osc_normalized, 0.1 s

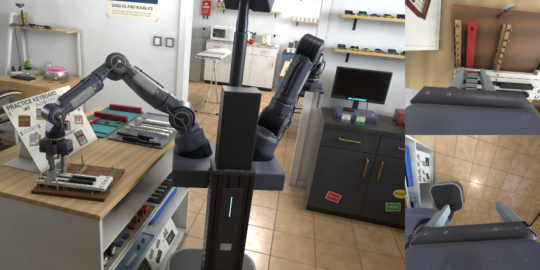R 286 -425 1108, 0 0 -100, 0 -100 0, 110. L -128 674 905, 1 0 -100, -16 -99 0, 35. Base. Camera -1364 230 1544, 93 -8 -35, -6 -100 8

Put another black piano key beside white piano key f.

[0.000, 0.000, 0.000, 0.000, 0.000, 0.000, -1.00, 0.000, -0.001, 0.023, 0.000, 0.000, 0.000, 0.23, 0.000, 0.000, 0.000]
